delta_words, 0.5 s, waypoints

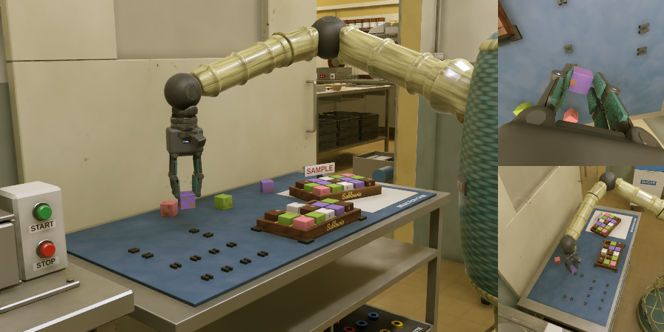R -157 304 1274, -1 100 0, -96 -1 -29, 36. Camera 427, 0 19 98, 100 2 0

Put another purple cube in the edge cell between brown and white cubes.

R right 197 down 2 away 42 ccw 27 tipright 1 close 1
